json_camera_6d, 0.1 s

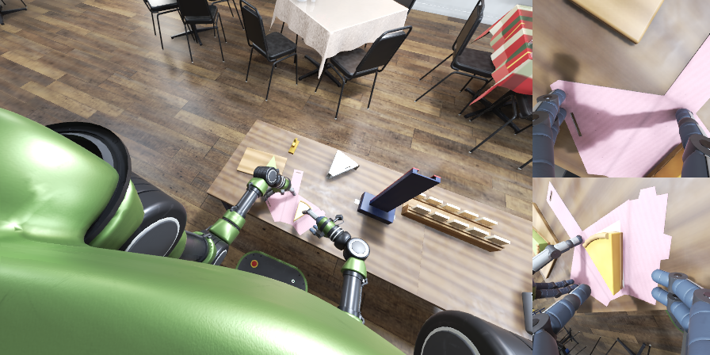R 191 191 858, -36 -1 93, 50 84 20, 71, tips 0 -45 145, 12 44 146, -12 44 146. L 67 89 970, 0 47 88, 99 -11 6, 126, tips 0 75 146, 12 -73 147, -12 -73 146. Base. Camera 1655, 0 -47 -88
{"right": {"position": [0.191, 0.191, 0.858], "rotation": [0.790, -0.539, 0.292, 0.500, 0.842, 0.203], "gripper": 0.071, "thumb": [0.000, -0.045, 0.145], "index": [0.012, 0.044, 0.146], "middle": [-0.012, 0.044, 0.146]}, "left": {"position": [0.067, 0.089, 0.970], "rotation": [-0.121, -0.877, 0.466, 0.993, -0.106, 0.058], "gripper": 0.126, "thumb": [0.000, 0.075, 0.146], "index": [0.012, -0.073, 0.147], "middle": [-0.012, -0.073, 0.146]}, "base": [0.000, 0.000, 0.000]}

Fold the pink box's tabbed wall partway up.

{"right": {"position": [0.190, 0.191, 0.861], "rotation": [0.790, -0.539, 0.292, 0.499, 0.842, 0.203], "gripper": 0.072, "thumb": [0.000, -0.045, 0.145], "index": [0.012, 0.044, 0.146], "middle": [-0.012, 0.044, 0.146]}, "left": {"position": [0.065, 0.090, 0.972], "rotation": [-0.133, -0.875, 0.465, 0.991, -0.117, 0.065], "gripper": 0.126, "thumb": [0.000, 0.073, 0.146], "index": [0.012, -0.074, 0.146], "middle": [-0.012, -0.074, 0.146]}, "base": [0.000, 0.000, 0.000]}
